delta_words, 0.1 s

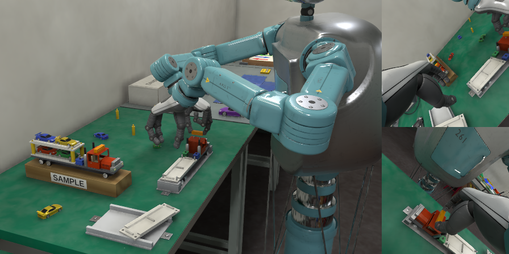R 25 490 1251, 0 100 0, 93 0 -36, 19, tips 16 23 124, 16 69 125, 7 45 63. L -57 421 998, 0 100 0, 86 0 -51, 37, tips 15 -21 124, 24 -72 125, 6 -73 125. Base. Camera 589, 0 36 93, 100 -1 0

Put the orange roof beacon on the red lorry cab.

R left 2 down 2 near 1 tipaway 0 close 15t502526492i503476492m500500500 L right 0 open 1t500500500i501499500 B500500500
